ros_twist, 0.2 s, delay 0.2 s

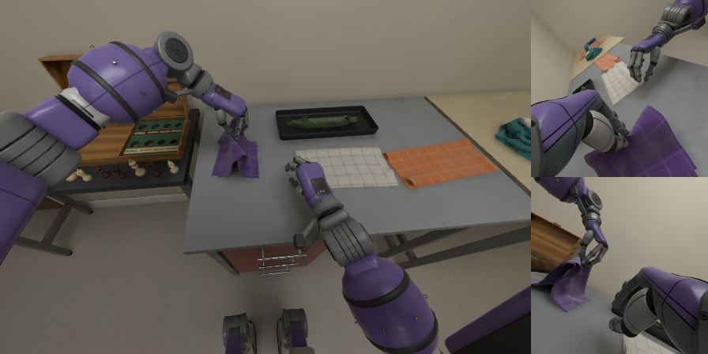R 451 -104 862, 68 20 -70, 71 7 70, 16, tips 15 32 125, 24 63 126, 6 62 125, -10 40 66. L 573 48 911, 0 0 -100, 7 100 0, 0, tips 15 -38 125, 23 -51 126, 5 -51 126, -13 -47 122. Base. Head -5 55. Camera 171 -6 1261, 57 -5 -82, -9 -100 0

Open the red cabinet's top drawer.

right_twist: {linear: {x: 0.000, y: 0.000, z: 0.000}, angular: {x: 0.00, y: 0.00, z: 0.00}}
right_gripper: {position: 0.016}
right_thumb: {thumb_x: 0.000, thumb_y: 0.000, thumb_z: 0.000}
right_index: {index_x: 0.000, index_y: 0.000, index_z: 0.000}
right_middle: {middle_x: 0.000, middle_y: 0.000, middle_z: 0.000}
right_ring: {ring_x: 0.000, ring_y: 0.000, ring_z: 0.000}
left_twist: {linear: {x: -0.031, y: -0.003, z: 0.069}, angular: {x: 0.00, y: 0.00, z: 0.00}}
left_gripper: {position: 0.000}
left_thumb: {thumb_x: 0.000, thumb_y: 0.000, thumb_z: 0.000}
left_index: {index_x: 0.000, index_y: 0.000, index_z: 0.000}
left_middle: {middle_x: 0.000, middle_y: 0.000, middle_z: 0.000}
left_ring: {ring_x: 0.000, ring_y: 0.000, ring_z: 0.000}
cmd_vel: {linear: {x: 0.000, y: 0.000}, angular: {z: 0.00}}
head: {pan: 0.00, tilt: 0.00}
